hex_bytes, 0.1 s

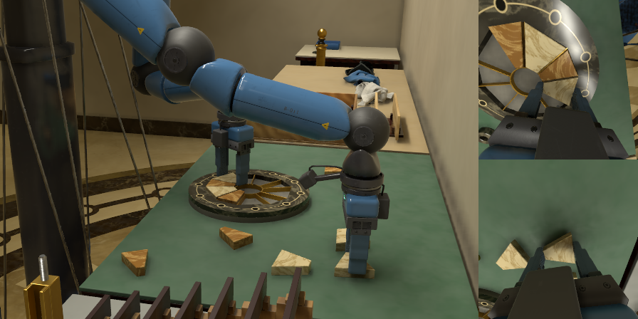R 203 462 888, 0 100 0, -10 0 -99, 58. L -12 450 1260, 0 100 0, -67 0 74, 58. Base. Camera 487, 0 31 95, 100 -1 0

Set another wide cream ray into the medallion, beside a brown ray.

8008008008008008008368008008008008008003A0800800800
